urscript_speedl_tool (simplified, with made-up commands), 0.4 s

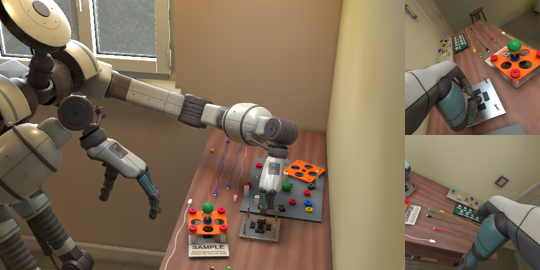R -170 740 1108, 0 100 0, 92 0 -40, 119, tips 21 -14 152, 30 130 154, 6 130 155. L 204 986 1444, -8 100 6, 11 -5 99, 6, tips 24 -38 133, 27 -72 136, 9 -56 78. Base. Camera 1059, 0 45 89, 100 -1 0

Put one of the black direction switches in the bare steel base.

right: speedl(in_tool([0.000, 0.000, 0.000, 0.00, 0.00, 0.00]), a=5)
right: rq_move(0)
right: set_thumb([0.000, 0.000, 0.000])
right: set_index([0.000, 0.000, 0.000])
right: set_middle([0.000, 0.000, 0.000])
left: speedl(in_tool([-0.003, 0.000, 0.026, -0.01, 0.00, -0.01]), a=5)
left: rq_move(255)
left: set_thumb([0.000, 0.000, 0.000])
left: set_index([0.000, 0.000, 0.000])
left: set_middle([0.000, 0.000, 0.000])
set_base([0.000, 0.000, 0.000])
